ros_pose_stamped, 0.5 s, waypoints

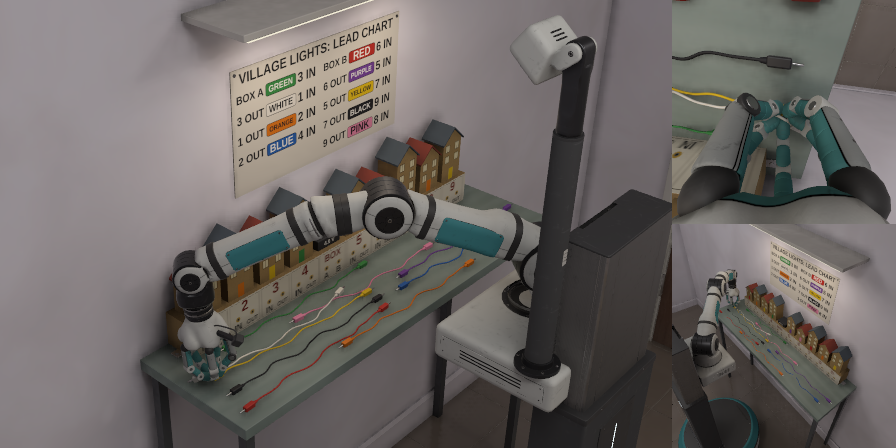R 513 520 888, -9 -8 -99, 73 67 -12, 11, tips 0 -14 145, 10 -4 143, 9 9 144, -9 11 144, -14 -1 145. Base. Camera -800 1597 2229, 58 -64 -50, -74 -67 1
pose: {position: {x: 0.5130, y: 0.5198, z: 0.8883}, orientation: {x: -0.404, y: -0.913, z: 0.054, w: 0.023}}
gripper: {position: 0.0113}
thumb: {thumb_x: 0.0000, thumb_y: -0.0143, thumb_z: 0.1451}
index: {index_x: 0.0096, index_y: -0.0040, index_z: 0.1430}
middle: {middle_x: 0.0093, middle_y: 0.0087, middle_z: 0.1438}
ring: {ring_x: -0.0092, ring_y: 0.0105, ring_z: 0.1441}
little: {little_x: -0.0143, little_y: -0.0010, little_z: 0.1450}
base: {forward: 0.0000, left: 0.0000, turn_left: 0.000}

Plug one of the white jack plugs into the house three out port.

pose: {position: {x: 0.5128, y: 0.5201, z: 0.9102}, orientation: {x: -0.404, y: -0.913, z: 0.054, w: 0.023}}
gripper: {position: 0.0000}
thumb: {thumb_x: 0.0000, thumb_y: -0.0096, thumb_z: 0.1432}
index: {index_x: 0.0074, index_y: -0.0021, index_z: 0.1421}
middle: {middle_x: 0.0047, middle_y: 0.0063, middle_z: 0.1419}
ring: {ring_x: -0.0041, ring_y: 0.0065, ring_z: 0.1411}
little: {little_x: -0.0062, little_y: -0.0022, little_z: 0.1410}
base: {forward: 0.0001, left: 0.0000, turn_left: 0.000}
